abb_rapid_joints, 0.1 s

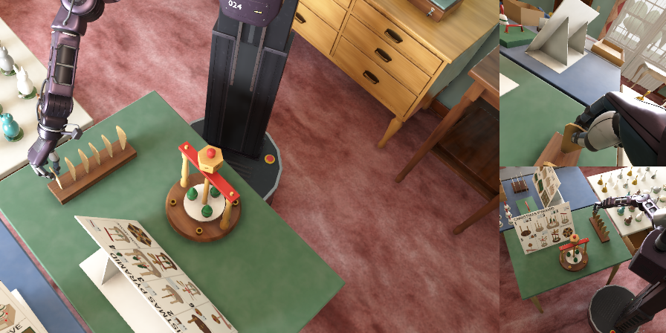R joints 62 50 -96 59 57 -25 70, 590 -363 119, 9 24 -97, 87 -49 -4, 1, tips 12 31 105, 20 45 106, 6 44 106, -8 34 55, -18 33 50. Torso joints 812. Base. Camera 1077 161 1284, -51 -2 -86, -27 95 14
MoveAbsJ [61.5,50.0,-95.6,59.3,56.8,-24.8,70.4], vmax, fine, tool0;
g_MoveTo 0.5;
Set_thumb [12.4,31.3,105.0];
Set_index [20.2,45.0,105.9];
Set_middle [5.7,43.9,106.3];
Set_ring [-8.3,33.7,55.4];
Set_little [-18.2,32.6,50.0];
Set_torso [811.7];
Set_base [0.0,0.0,0.0];

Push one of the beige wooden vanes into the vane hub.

MoveAbsJ [61.5,50.0,-95.6,59.3,56.8,-24.8,70.3], vmax, fine, tool0;
g_MoveTo 0.0;
Set_thumb [13.4,39.3,102.0];
Set_index [19.2,43.0,103.9];
Set_middle [4.7,40.9,103.3];
Set_ring [-8.3,33.7,53.4];
Set_little [-17.2,32.6,49.0];
Set_base [0.0,-0.1,0.0];
